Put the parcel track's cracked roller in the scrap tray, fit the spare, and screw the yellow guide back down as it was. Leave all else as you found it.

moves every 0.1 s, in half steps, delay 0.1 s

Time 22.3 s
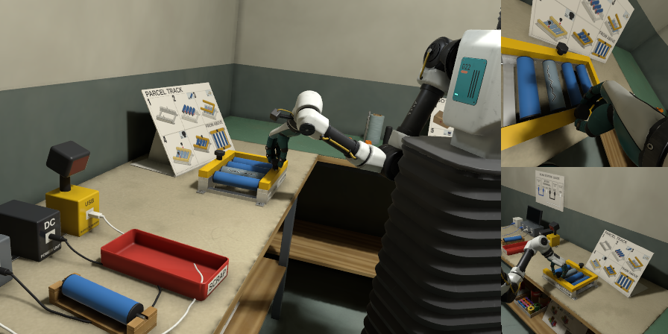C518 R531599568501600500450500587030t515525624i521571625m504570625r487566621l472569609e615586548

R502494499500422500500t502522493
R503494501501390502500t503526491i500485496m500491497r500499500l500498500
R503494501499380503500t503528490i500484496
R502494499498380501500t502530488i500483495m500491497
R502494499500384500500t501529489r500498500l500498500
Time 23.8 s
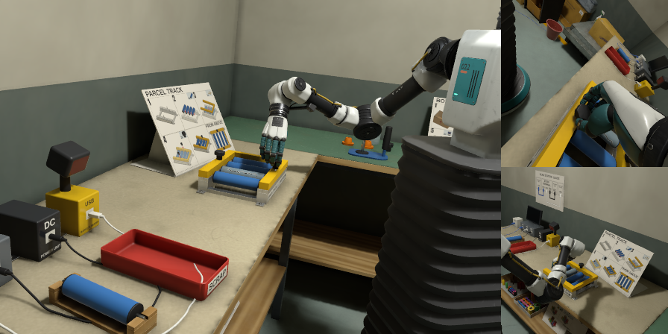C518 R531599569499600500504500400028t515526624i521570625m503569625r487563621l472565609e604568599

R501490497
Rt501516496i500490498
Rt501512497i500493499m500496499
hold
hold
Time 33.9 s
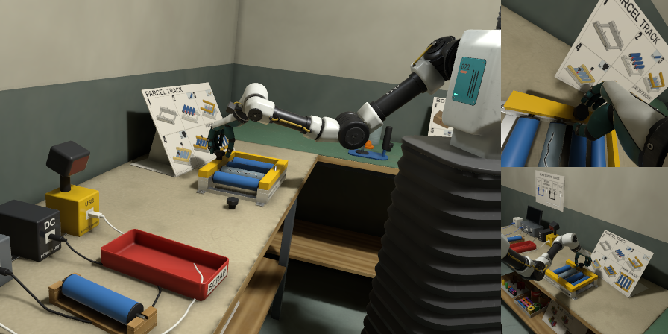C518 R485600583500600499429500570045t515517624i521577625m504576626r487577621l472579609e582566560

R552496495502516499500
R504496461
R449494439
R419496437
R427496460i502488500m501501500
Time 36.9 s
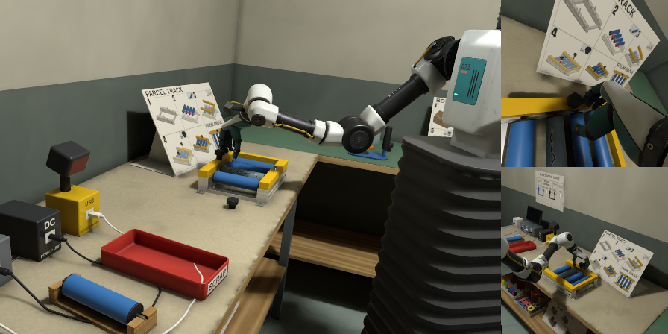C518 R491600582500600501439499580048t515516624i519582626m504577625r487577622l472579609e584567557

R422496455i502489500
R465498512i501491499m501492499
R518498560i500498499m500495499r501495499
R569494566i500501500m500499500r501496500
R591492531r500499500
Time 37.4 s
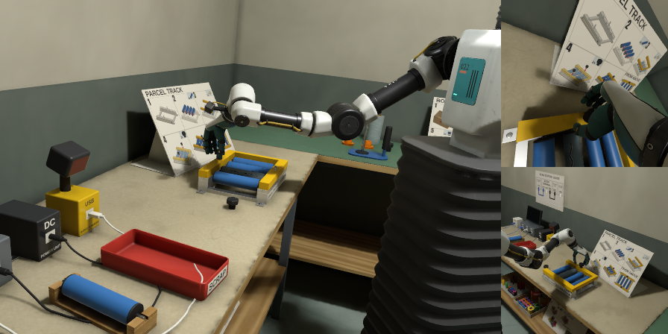C518 R481600581501600501439500579044t515516624i521575625m504577625r487578622l472579609e577560556

R555494480
R492494443
R436494430
R414496435
R433496463i503487499
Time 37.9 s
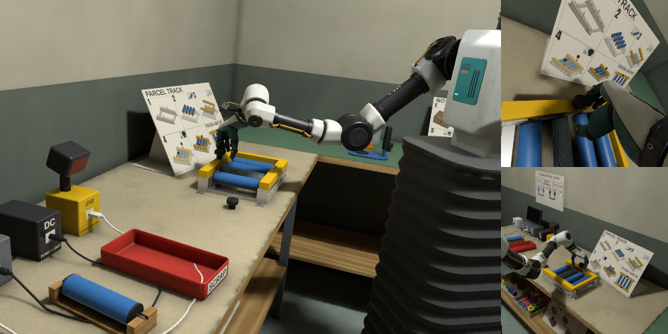C518 R489600580500600501440499580052t515516624i518588625m504579626r487577622l472579609e583566556

R481498512m501491498
R522496545i500499500m500497499
R535494545r501496499
R526492523m500501501r501499500
hold
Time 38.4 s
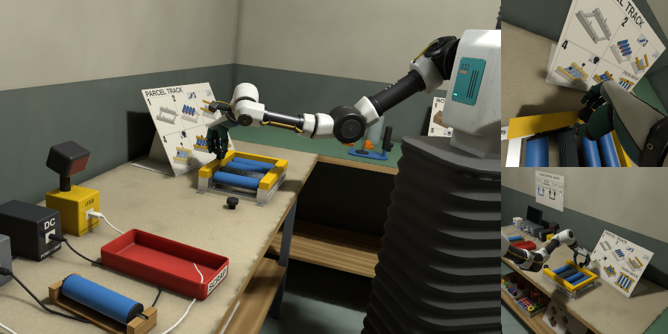C518 R484600582500600500439500579045t515516624i521576625m504576625r487577621l472579609e580563558

Rr500501500
hold
hold
R540494508
R567494512
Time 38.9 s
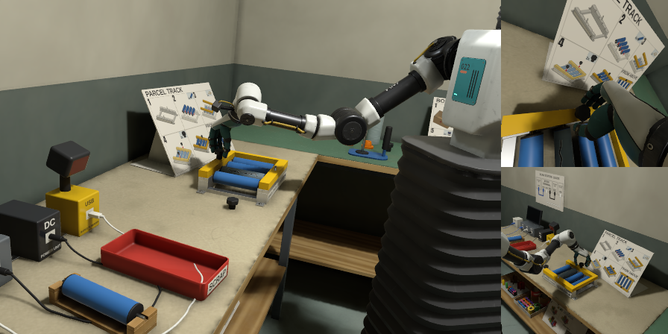C518 R485600582500600500439500579045t515516624i521576625m504577626r488577621l472579609e581565558

R543496487
R483496450
R434494435
R414496437
R442498481i502488500m501496499
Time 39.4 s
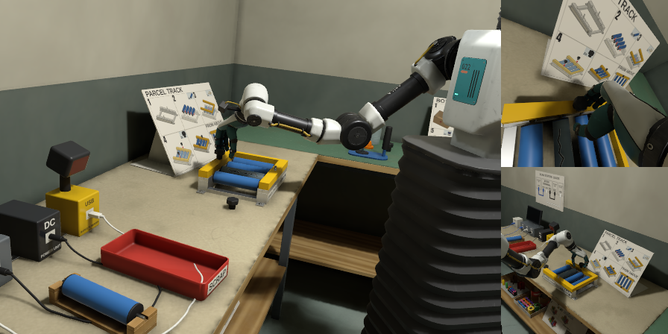C518 R488599580500600501440499580052t515516624i519586625m503581626r488577621l472579609e582565556

R490498541i501496500m502491498
R546498571i501500500m500498499r501495500
R581494550i500501500
R557496497
R499494451
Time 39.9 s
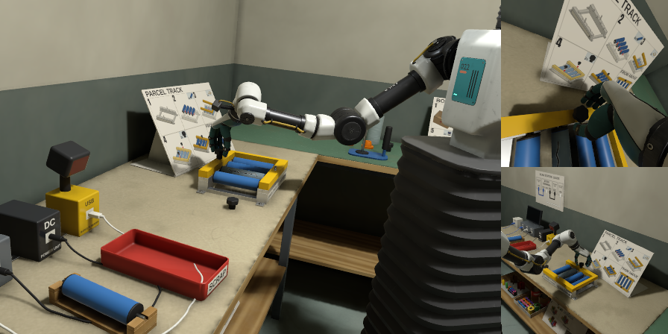C518 R487599585500600500439500579045t515516624i521576625m504576625r488577621l472579609e582566560

R444494432
R422496435r500501500
R436498461i501493500
R483496511i500498500m501495500
R537494553i501500500r500497500
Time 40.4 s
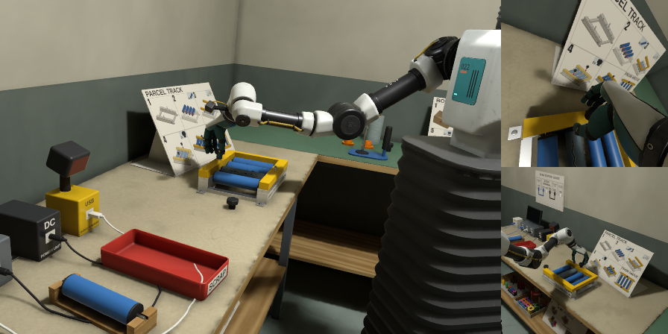C518 R478600575501600500439500579045t515516624i521576626m504577625r488579622l472579609e575557553

R578494563i500501500
R578494531
R528494481m500501500
R469494442
R429494434
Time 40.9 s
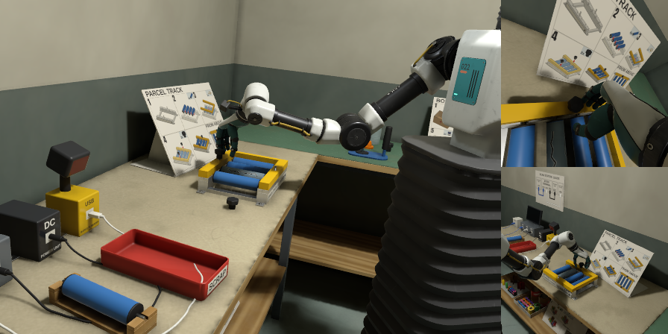C518 R490599583500600500439499579047t515516624i520580626m504576625r487577622l472579609e582566557

R423496444i501493500
R461496487m501493499
R511496530t500503500i500496499m500496499r501499500l501497500
R542494555t500511501i500494500m500489500l501489500
R540494538t500510500
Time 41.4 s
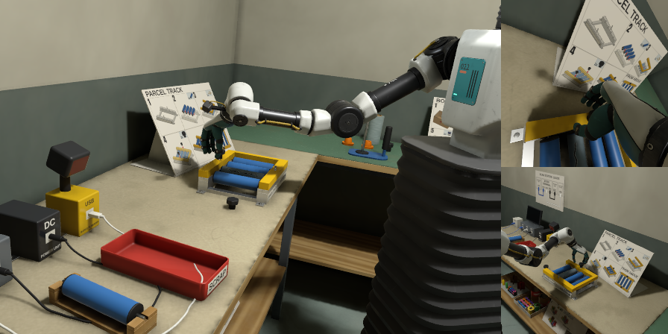C518 R481599579501600501439500579042t515518624i521575625m504576625r487578622l472578610e578561556

R521494514t500504500i500496500m500495500l500497500
Ri500495500m500501500l500498500
Rt500511498i500494499m500497499r500498500l500497500
Rt501524493i500489497m500493498r500497499
Rt502524493r500497499
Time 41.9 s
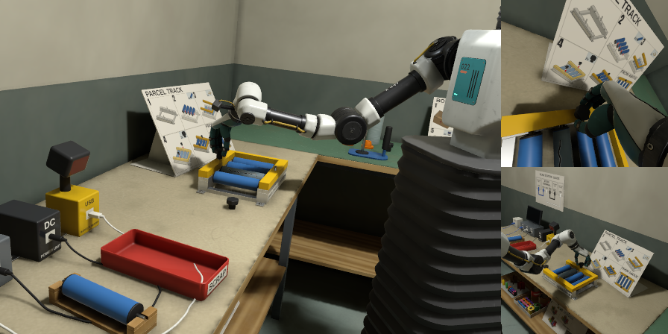C518 R485599583500600500439500579030t515525624i521569626m504569626r487578622l473568610e580563558

R504494498500498500500t502521494r500497499l500498500
R503492501500466500500i499489497m501493498
R503494501500424500500t501519495
R504494500500392500500r500499500
R504494500499382503500t500521494r500498500
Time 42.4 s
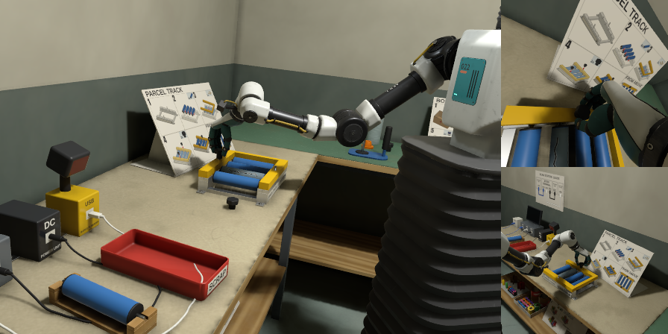C518 R485599583501600500418500557028t516526624i521570625m504569625r487575621l473566610e585568565

R503494501499384503500t500522493i500488497
R503494501498386501500t500521493
R503494501500390500500t500520494r500499500
R503494501498392501500i499489497
R502492499499412503500r500499500
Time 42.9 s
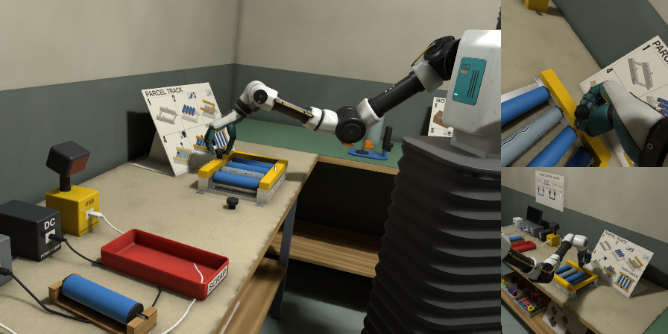C518 R485599583501600501402501478028t516526624i522570625m504569626r487573621l473566610e586565579

R502488499498448501500t500519495
hold
R503488496r500499500
R504494498t499513497i500492499m500494498
Rt500512497i500493499
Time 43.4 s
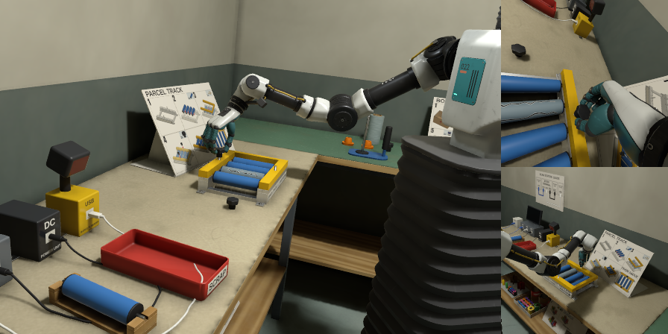C518 R485598583500600500419500441028t516526624i521570625m504569626r487572621l473566610e581558582

hold
Rt500511497m500495498
R504492498r500500501
R504490498i499494498
R504484498t500512497i499493498
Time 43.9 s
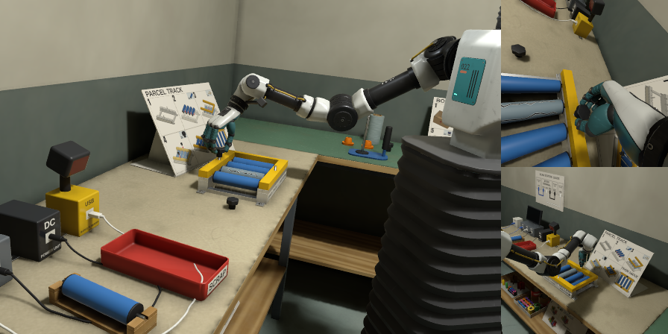C518 R485598583500600500419500441029t515526624i522570626m504569626r487571621l473566610e581558582

R504482498t500513497r500498500
R502476499t501515496i500492498m500494498
R502474495t501516496
R498478479500504500500r500498500
R495486457500508500500
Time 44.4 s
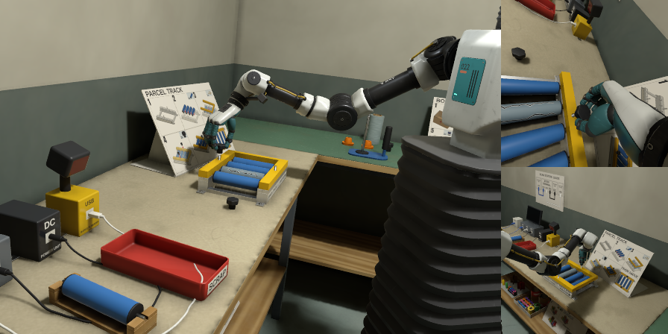C518 R485594583500600500419500442028t515526624i521570625m503569625r487570622l473566610e580557582

R489494429500512500500r500498500
R484496406501516502500
R481496390501518502500
R479494387500520500500r500498500
R479494384500520500500
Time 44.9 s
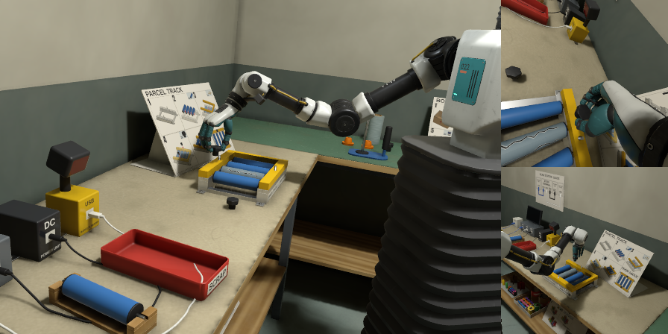C518 R481593564500600500413500451028t515526624i521570625m503569625r487567621l473566610e579561567

R480496386500520500500
R481498388501518502500t501515496r500498500
R481500395501518502500
R484518409500520500500
R489540429500520500500r500498500
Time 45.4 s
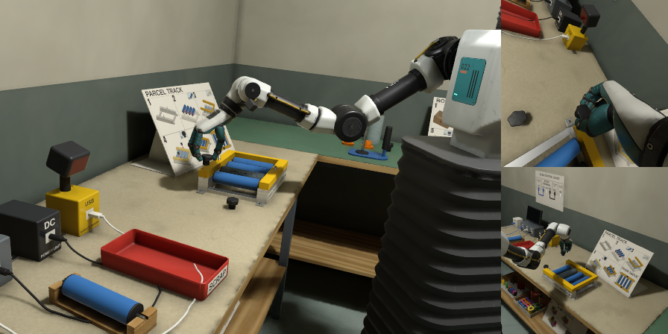C518 R476593538500600500406500466028t515526624i521570625m503569625r487564621l473566610e577558546

R496564459500518500500t501516496i499491498m501493498
R500576482501516502500t501519495i499489498r500498499
R503578496501516502500t501521494m501492498r500498499
R504574498501514502500t501518495
R504556498t501519494
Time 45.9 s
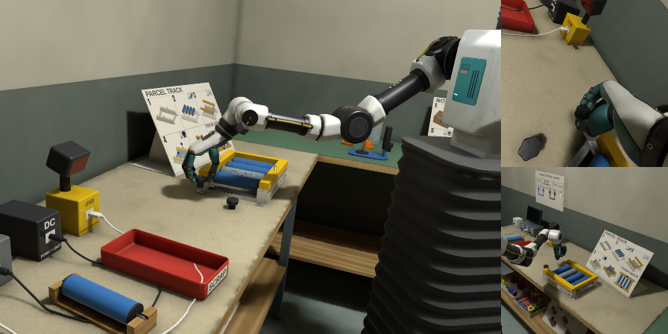C518 R475608531500600500402500479028t515526624i521570625m504570626r487562621l473566610e578559541

R502540499500504500500t501512497i500492498m500494498
R502518499t500505499i500497499m500498499
Rt500499500i500501500m500501500r500501500l500501500
Rt500498500i500503500m500503500r500504500l500503500
Rt500496500i500505500m500505500r500506500l500506500
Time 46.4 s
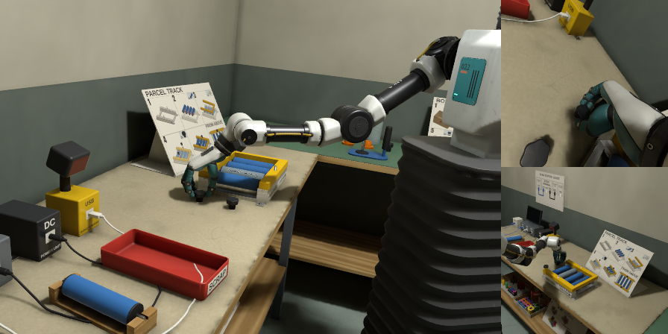C518 R475617531500600500401500483030t515525624i521571625m504570626r487561621l473566610e578558541

Rt500490500i500509500m500509500r500514501l500513500
Rt500491500i500506500m500506500l500512500
Rt500494500i500503500r500510501
hold
R504480498t500498500i500502500m500502500r500505500l500503500
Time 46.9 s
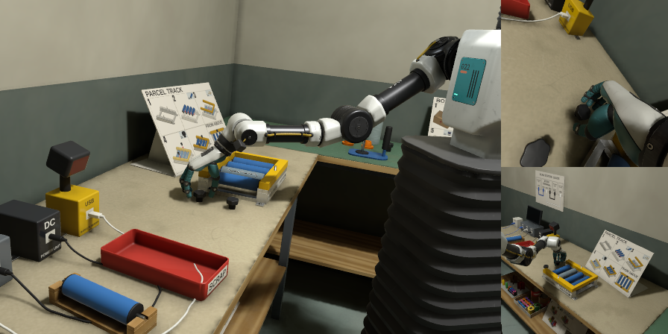C518 R475617531500600500402500483048t515515624i521579626m504578626r487577622l473580610e578558541

R504460498
R502432499501506502500
R503416501500512500500
R507410517500518500500
R511418542500522500500
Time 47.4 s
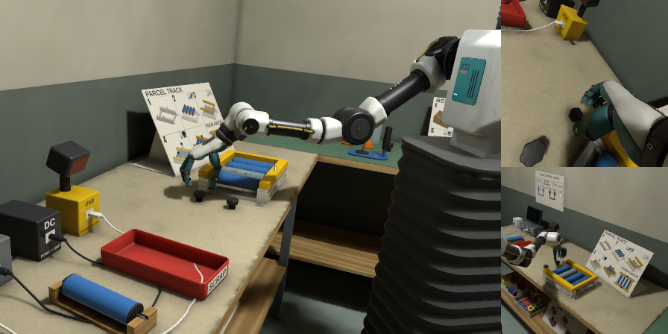C518 R475605531500600500401500488051t515514624i521581626m504580626r487581622l473583610e579560540

R519444574500524500500
R522470597500524500500
R525492611500524500500
R526496618500524500500
R526496618502524499500
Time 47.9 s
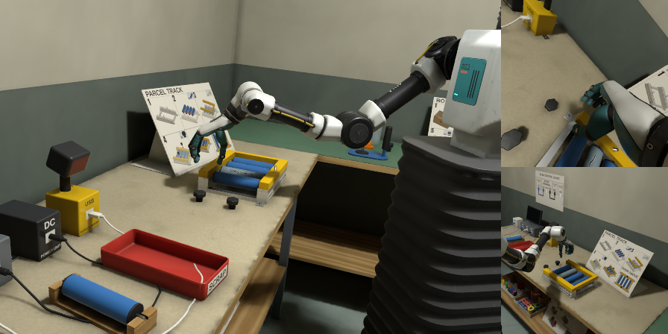C518 R479596551499600500400499507051t515514624i521581626m504580626r487581622l473583610e582565552

R525496616502522499500
R524496614500522500500
R525496611500522500500
R521504586500518500500
R515514558500514500500
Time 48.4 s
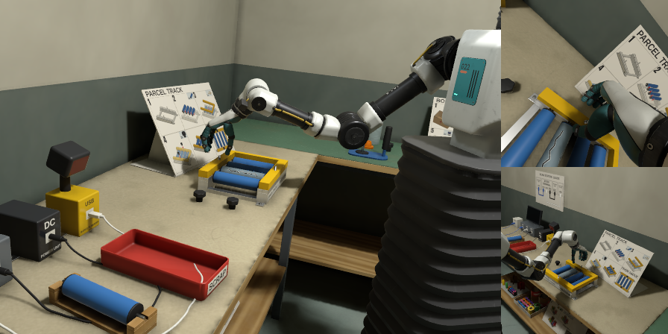C518 R484596576499600500403500524051t515514624i521581626m504580626r487581622l473583610e585568566

R510516527500510500500
R505506509
hold
hold
hold
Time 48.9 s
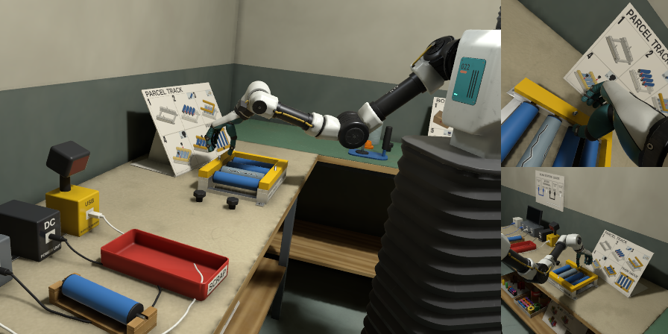C518 R485599584500600500405500531051t515514624i521581626m504580626r487581622l473583610e587568570

R502510499i500499500m500499500r500499500l500499500
R502524499
R504534498
R504530498502498499500t500501500
R504528498
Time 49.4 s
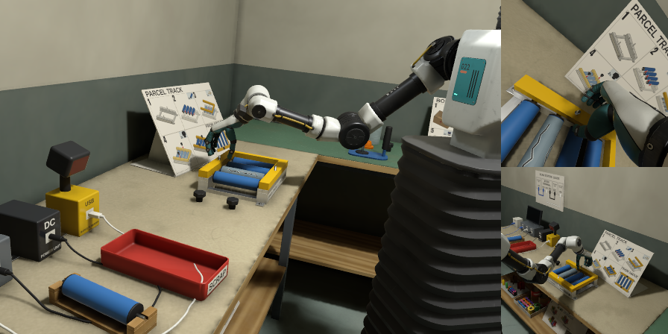C518 R485603584500600500405500531051t515514624i521580626m504579626r487580622l473582610e587569570

R504522498500500500500
R504514498
hold
hold
Rt500505500i500495500m500494500r500495500l500497500
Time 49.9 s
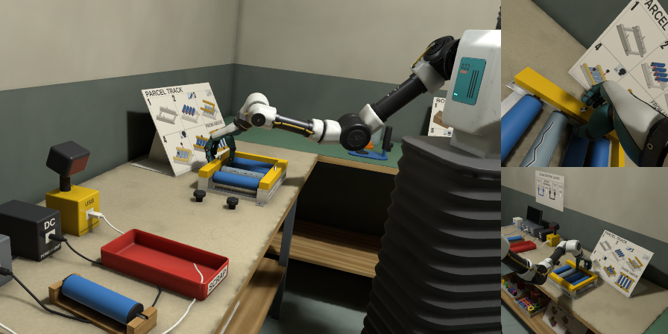C518 R485608584500600500405500530050t515514624i521580626m504579626r487580622l473582610e588570569

hold
Ri500495500m500494500r500495500
Rt500504500i500494500m500494500r500495500l500497500
Rt500504500i500495500m500494500r500495500
R502496499t500504500i500494500m500494500r500495500l500497500
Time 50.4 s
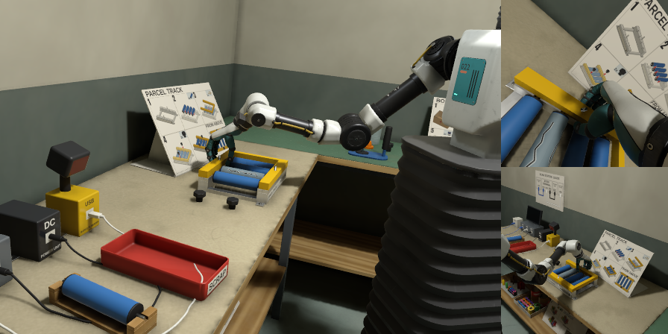C518 R485608584500600500405500530035t515521624i521572626m504570626r487572622l473577610e588570569

Rt500504500i500494500m500494500r500495500l500497500
Rt500504500i500494500m500499499r500495500l500497500
Rt500504500i500494500r500495500l500497500
Rt500501500i500498500m500498499r500493500l500494500
Rt501513497i499492498m500494499r500498499l500488500
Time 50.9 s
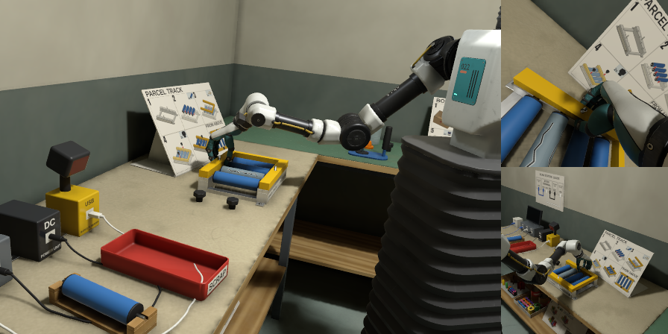C518 R485608584500600500405500530028t515524625i521566626m504568625r487567622l472573610e588570569

Rt502526492i499486495m500490498r501496499
R504496498501500497500t503535486i499481493m501489496r501494498
R502494499500498491500r501495498l501497499
R499494498501496484500t503535486i499480493m501488496r500495498l501496499
R499492498500494479500l500497499
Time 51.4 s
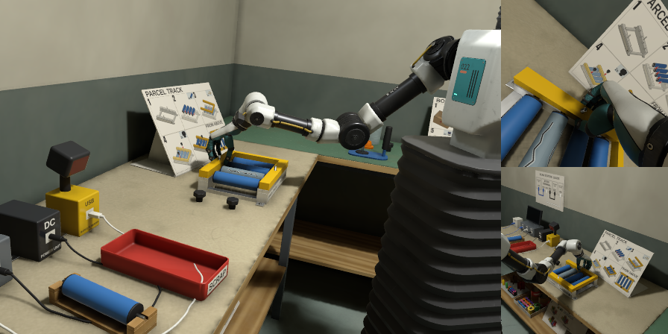C518 R485608585503600500404503529024t516526624i521565625m504565625r488565622l473563609e587569569

R498490496501492477500r500496499l500499500
R499490498500494479500m500489496l500499500
R499484498500496482500
R501472497501498488500
R501458497
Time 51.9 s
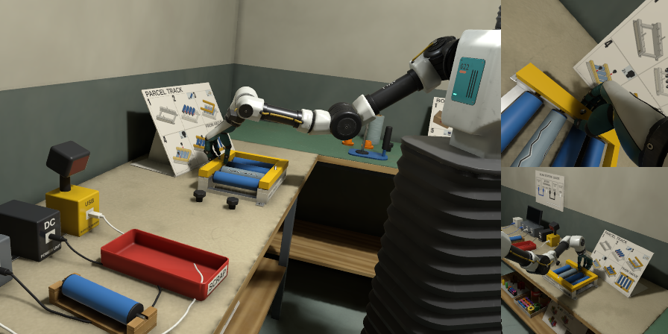C518 R485607585518598501405518525024t517525625i520564625m504564625r488563621l473560609e579561567

R504452498
R504450500
R504452498
R504452498
R504466498t501537485i500482494m501491497l500499500
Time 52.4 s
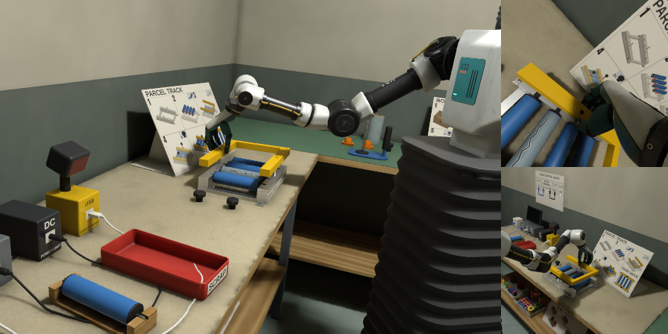C518 R485598585519598502405518525024t517525625i520564625m504564625r488563621l473560609e577559567

R502480499
hold
hold
R504494498500500496500
Rt500537485
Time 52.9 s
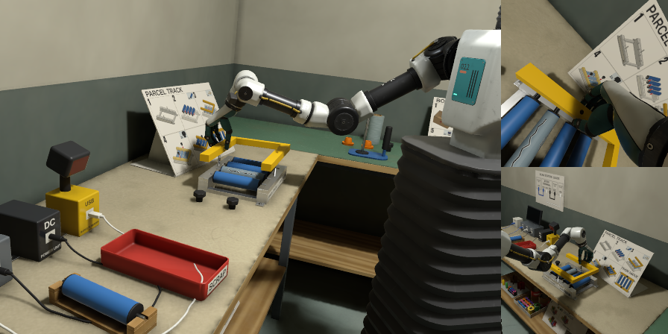C518 R484596585519598502405518525024t517525625i521564625m504564625r488563621l473559609e576558567

hold
hold
hold
R510492519500500500500
R518492543501500502500
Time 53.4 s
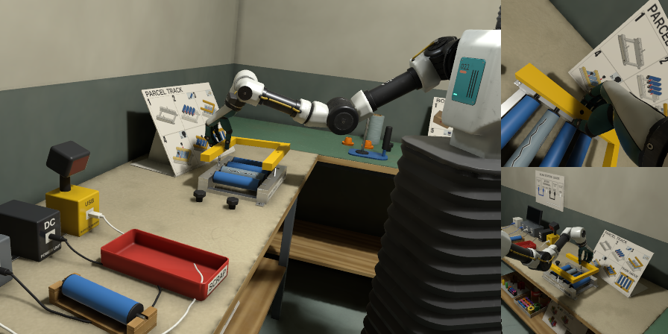C518 R485595585520598502405519525024t517525625i521564625m504564625r488563621l473559609e576558567

R529492568501500502500
R534492577499500503500
R541492589
R544492597
R546494600
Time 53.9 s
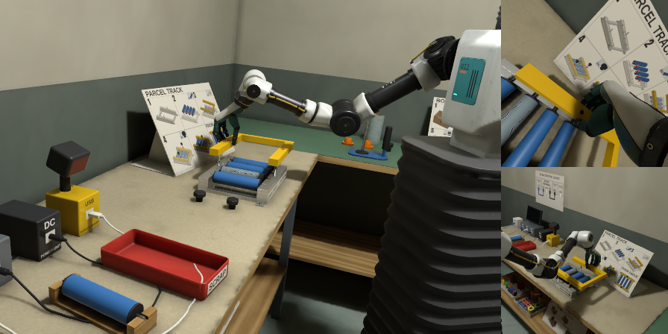C518 R492595604517599502404516525024t516525625i521564625m504564625r488563621l473559609e584561583

R548494604
R548494604t499537485r500498500
R548492604
R548492604
R548492604
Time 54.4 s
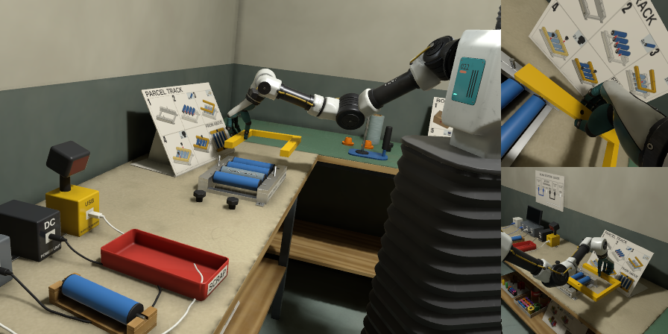C518 R501595627517599502404516525024t515525625i521564625m504564625r487564622l473559609e592559599

R550492603501502497500
R549494601
R546504596
R539516583
R530538557
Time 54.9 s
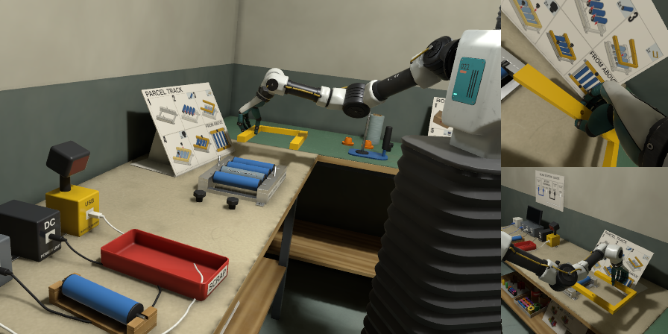C518 R512597653517599502405516525024t515525625i521564625m504564625r487564622l473559609e601550615

R518556529t501536485i499483494r500496499
R507568505
R504568498502500499500
R503562494
R504552495
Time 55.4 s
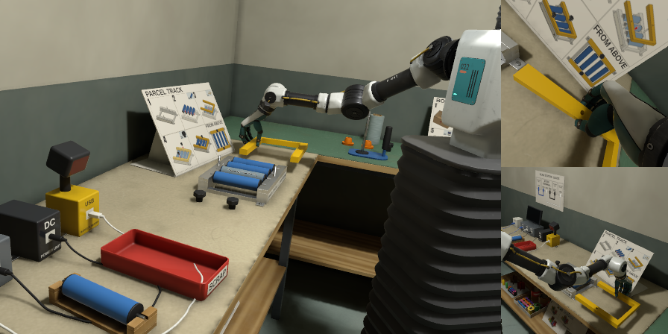C518 R514612658517599502405516525024t515525625i521564625m504564625r487564622l473559609e599552612

R504536495
R505524497500500500500
R506508499500500509500
R510502497499500519500t500528491i500487496m500493497r501497499
R512498498497500524500t500510498i500496499m500498499r500499500
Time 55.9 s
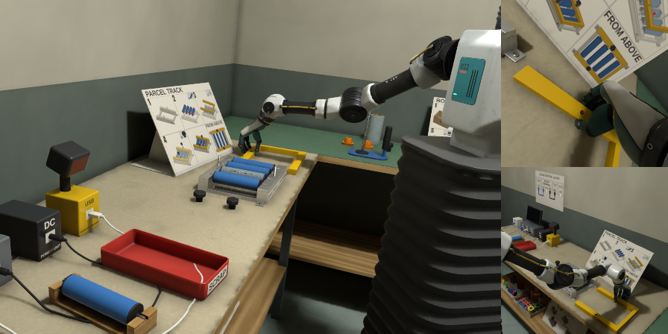C518 R513620658512599502404511525024t515525625i521564625m504564625r487564622l473559609e597554609

R512496496496500522500t500499500i500501500m500501500r500501500l500501500
Rt500496500i500503500m500503500r500503500l500503500
Rt500495500i500504500m500505500r500505500l500505500
R503498496t500486499i500515500m500515500r500512500l500522500
Rt500490499i500513500m500512500r500512500l500524499
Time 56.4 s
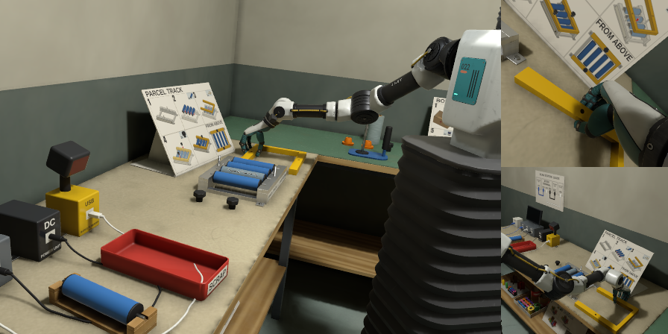C518 R514619658500600501403500525033t515521625i521568625m504569625r487568622l473563609e608556614

Rt500495500i500508500m500508500l500516499
Rt500501500m500501500l500504500
R504484498
R503464496t500502500
R503440496501494502500t500505500i500498500m500499500r500497500l500496500
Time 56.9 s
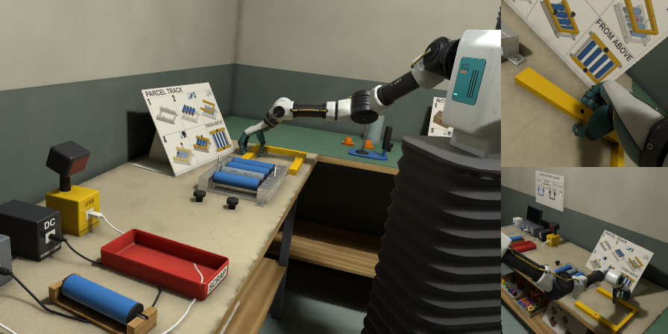C518 R514619658500600501403500525050t515514624i521579626m504579625r487579622l473582609e608556615

R503424496499484503500t500513498i500494499m500497499
R502418492499472503500t500505500i500497500m500498500
R501418481498464501500t501512498i500493499m500495499
R499432460498460501500t500495501i500501500m500499500
R497454434496458502500
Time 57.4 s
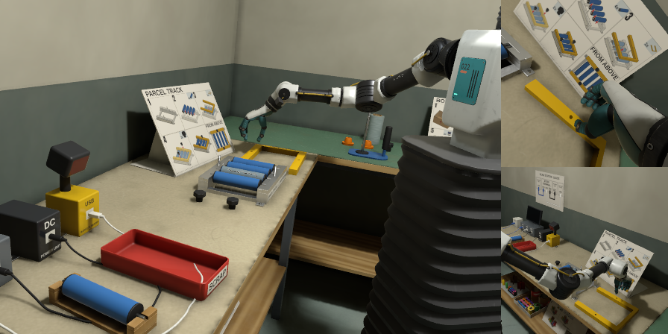C518 R514602655499600500400499507034t516525623i521573625m504575625r487576622l473578609e613547623

R494476412497458504500
R493488402497458504500
R492494396497458504500
R492498396496460502500
R491498394496460502500
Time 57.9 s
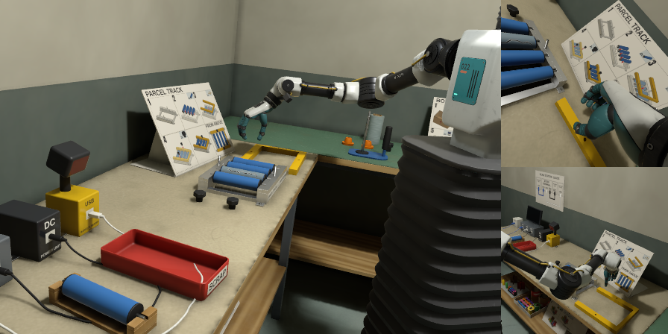C518 R512598635497600498404496473042t515518624i521575625m504575625r487576622l473578609e615544626

R491496394499458503500
R491496394499458503500
R491496394497458504500
R491496394496458502500
R491496394496458502500
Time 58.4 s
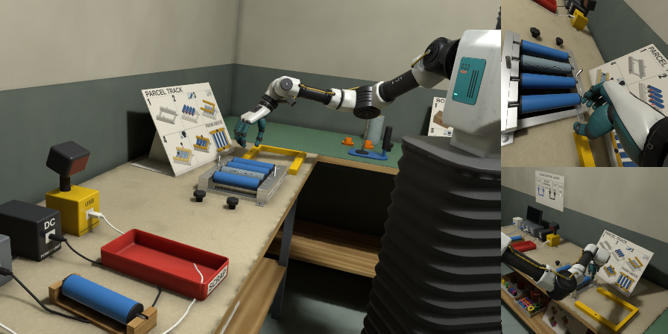C518 R510598610496600495419494442042t515518624i521575625m504575625r487576622l473578609e610552619

R491496394499458503500
R492496396499460503500
R492496396499460503500
R492496396497460504500
R493500402497460504500
